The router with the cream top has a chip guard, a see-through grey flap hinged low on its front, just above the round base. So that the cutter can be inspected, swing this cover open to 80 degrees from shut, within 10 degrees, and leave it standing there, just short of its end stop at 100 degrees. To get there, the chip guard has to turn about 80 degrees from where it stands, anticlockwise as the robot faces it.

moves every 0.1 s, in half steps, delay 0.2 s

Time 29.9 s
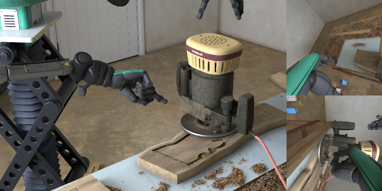C525 R500645545563560450567491574000t533578594i528606624m505540564r490537559l478537554e384595506 L554598604500600499401501515096t515512623i521394624m504394625r487393622l472396602e477588664

R529514521478478490500
R516504509487486495500
hold
R500498498
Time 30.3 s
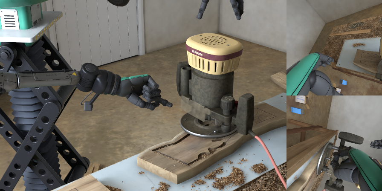C525 R506650551576546454552500585000t533578594i528606624m505540564r490537559l478537554e389600511 L554598604500600499401501515096t515512623i521394624m504394625r487393622l472396602e477588664

hold
hold
R517502505500498500500
R534506507
R540506504
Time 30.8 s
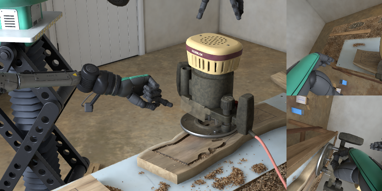C525 R506649551576545454551500586000t533578594i528606624m505540564r490537559l478537554e389599510 L554598604500600499401501515096t515512623i521394624m504394625r487393622l472396602e477588664

R535506501
R528504496
R523502491
R519502486
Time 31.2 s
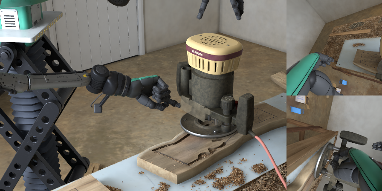C525 R514651552577545455551501586000t533578594i528606624m505540564r490537559l478537554e397602511 L554598604500600499401500515096t515512623i521394624m504394625r487393622l472396602e477588664

R517502482i501503498
R510502481i500503498
R504502481i499502498
R498500480i499501498
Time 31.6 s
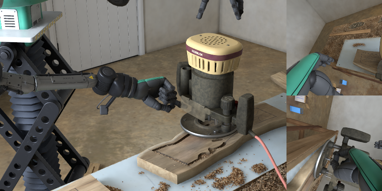C525 R517651551577546456550500587000t533578594i529609623m505540564r490537559l478537554e399602511 L554598604501600499401501515096t515512623i521394624m504394625r487393622l472396602e477588664

R496498478i499501498
R490496480i498497499
R487494484i498499498
R485488485500500498500i498499498
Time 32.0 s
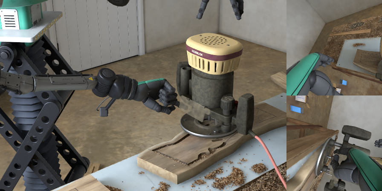C525 R517651548577546455550500587000t533578594i530613620m505540564r490537559l478537554e399601509 L554598604500600499401501515096t515512623i521394624m504394625r487393622l472396602e477588664

R483486487
R485484489i499497500
R488484490i499497501
R491486494i499496502
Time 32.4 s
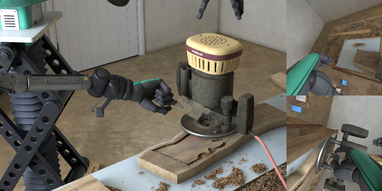C525 R514650545577545455550500587000t533578594i529613617m505540564r490537559l478537554e395598507 L554598604500600499401501515096t515512623i521394624m504394625r487393622l472396602e477588664

R493490495i499496503
R490500500i499496503
R485510507i499496503
R470510521i499496502
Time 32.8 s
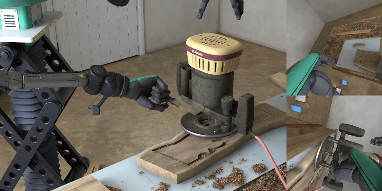C525 R512647544577545455550500587000t533578594i529611618m505540564r490537559l478537554e393596505 L554598604500600499401500515096t515512623i521394624m504394625r487393622l472396602e477588664

R451502531i500498502e464498512
R431482533i501500501e449482500
R418460527i501502500e439468490
R420440517i501503499e442454475
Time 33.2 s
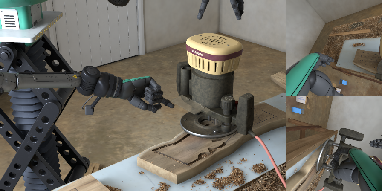C525 R504648548577545455550500587000t533578594i528607622m505540564r490537559l478537554e385596507 L554598603500600499401500515096t515512623i521394624m504394625r487393622l472396602e477587664

R434428508500500500500e456446466
R462448502i500501500
hold
hold
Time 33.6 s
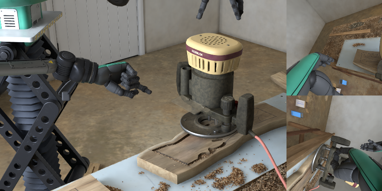C525 R490637551577545456550500587000t533578594i529610621m505540564r490537559l478537554e377588503 L554598604500600499401500515096t515512623i521394624m504394625r487393622l472396602e477587664

hold
hold
hold
hold
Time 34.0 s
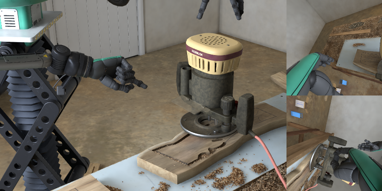C525 R488635551577545455550500587000t533578594i529610621m505540564r490537559l478537554e376586502 L554598604500600499401500515096t515512623i521394624m504394625r487393622l472396602e477587664

hold
hold
hold
hold
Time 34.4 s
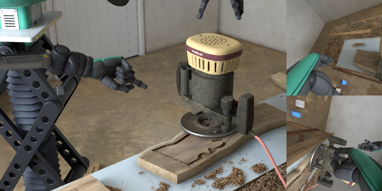C525 R488635551577545455550500586000t533578594i529610621m505540564r490537559l478537554e376586502 L554598603500600499401501515096t515512623i521394624m504394625r487393622l472396602e477587664

hold
hold
hold
hold
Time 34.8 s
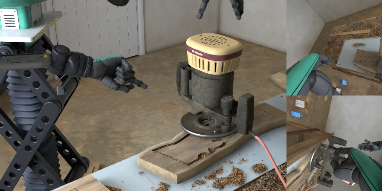C525 R488635551577545455550500586000t533578594i529610621m505540564r490537559l478537554e376586502 L554598604500600499401501515096t515512623i521394624m504394625r487393622l472396602e477587664

done
